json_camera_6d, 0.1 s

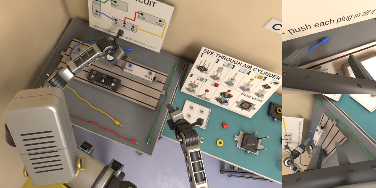R 137 74 1024, -23 -45 86, 33 80 51, 33. L -97 -242 1228, 35 -6 93, 64 75 -19, 106. Base. Camera 1182, 6 -30 -95
{"right": {"position": [0.137, 0.074, 1.024], "rotation": [0.915, -0.402, 0.036, 0.330, 0.796, 0.507], "gripper": 0.033}, "left": {"position": [-0.097, -0.242, 1.228], "rotation": [0.687, -0.661, -0.302, 0.635, 0.748, -0.193], "gripper": 0.106}, "base": [0.000, 0.000, 0.000]}

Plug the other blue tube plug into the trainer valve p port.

{"right": {"position": [0.137, 0.074, 1.025], "rotation": [0.915, -0.402, 0.036, 0.330, 0.797, 0.507], "gripper": 0.033}, "left": {"position": [-0.094, -0.246, 1.246], "rotation": [0.691, -0.656, -0.303, 0.628, 0.753, -0.196], "gripper": 0.110}, "base": [0.000, 0.000, 0.000]}
